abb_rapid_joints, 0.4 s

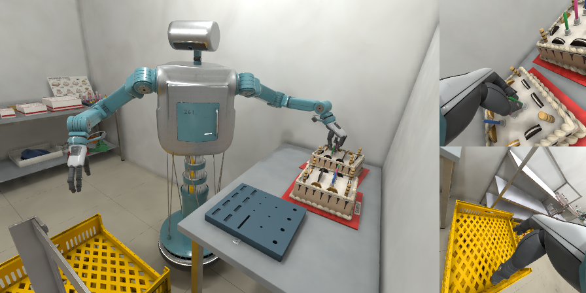R joints -37 45 37 123 54 -57 2, 325 -465 34, 0 0 -100, 100 0 0, 96, tips 15 -12 123, 21 106 124, 4 106 125. L joints 127 130 -114 98 66 -57 8, 246 690 100, 0 0 -100, -82 -57 0, 0, tips 15 -36 124, 16 -56 126, 6 -45 63. Torso joints 314. Base. Camera 1135 -107 506, -90 20 -38, 19 98 5
T_ROB_R: MoveAbsJ [-36.9,45.2,36.6,123.1,54.1,-56.9,2.4], vmax, fine, tool0;
T_ROB_R: g_MoveTo 96.0;
T_ROB_R: Set_thumb [15.0,-12.0,123.1];
T_ROB_R: Set_index [21.2,105.6,124.3];
T_ROB_R: Set_middle [4.0,106.3,125.3];
T_ROB_L: MoveAbsJ [127.3,130.1,-113.8,98.4,66.5,-56.6,8.2], vmax, fine, tool0;
T_ROB_L: g_MoveTo 0.0;
T_ROB_L: Set_thumb [14.8,-36.1,124.2];
T_ROB_L: Set_index [16.0,-55.8,125.9];
T_ROB_L: Set_middle [6.4,-44.8,63.2];
Set_torso [314.4];
Set_base [0.0,0.0,0.0];

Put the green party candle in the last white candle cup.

T_ROB_R: MoveAbsJ [-36.8,45.1,36.3,123.0,54.0,-56.8,2.4], vmax, fine, tool0;
T_ROB_L: MoveAbsJ [127.8,130.1,-112.2,99.0,66.6,-58.7,7.9], vmax, fine, tool0;
T_ROB_L: g_MoveTo 10.1;
T_ROB_L: Set_thumb [14.8,-25.9,124.2];
T_ROB_L: Set_index [15.1,-66.6,124.8];
T_ROB_L: Set_middle [6.4,-42.8,66.2];
Set_torso [315.5];
